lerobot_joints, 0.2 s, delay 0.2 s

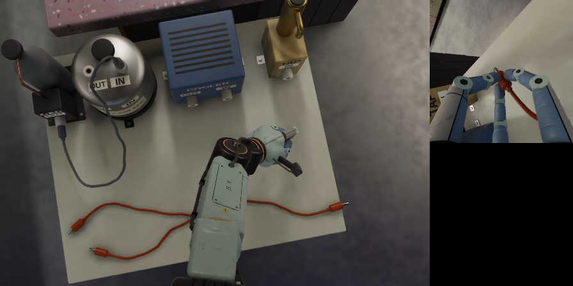R joints 16 41 97 -74 31 -60, 530 -304 72, 20 -61 -77, -26 72 -64, 12, tips 0 -12 145, 15 5 146, -14 5 146. Torso joints 251. Base. Camera 419 -118 1096, 12 -2 -99, -17 -99 0
{"j1.pos": 16.4, "j2.pos": 40.6, "j3.pos": 96.6, "j4.pos": -73.9, "j5.pos": 31.1, "j6.pos": -60.1, "grip.pos": 9, "thumb_x.pos": 0.0, "thumb_y.pos": -11.9, "thumb_z.pos": 145.3, "index_x.pos": 14.5, "index_y.pos": 4.8, "index_z.pos": 145.8, "middle_x.pos": -14.1, "middle_y.pos": 4.8, "middle_z.pos": 146.0, "t1.pos": 250.7, "forward.pos": 0.0, "left.pos": 0.0, "turn_left.pos": 0.0}

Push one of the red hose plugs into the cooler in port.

{"j1.pos": 22.9, "j2.pos": 32.4, "j3.pos": 108.0, "j4.pos": -72.0, "j5.pos": 8.5, "j6.pos": -72.9, "grip.pos": 0, "thumb_x.pos": 0.0, "thumb_y.pos": -3.6, "thumb_z.pos": 140.7, "index_x.pos": -1.0, "index_y.pos": -0.1, "index_z.pos": 137.9, "middle_x.pos": 1.8, "middle_y.pos": -1.9, "middle_z.pos": 137.2, "t1.pos": 250.6, "forward.pos": 0.1, "left.pos": 0.0, "turn_left.pos": 0.0}
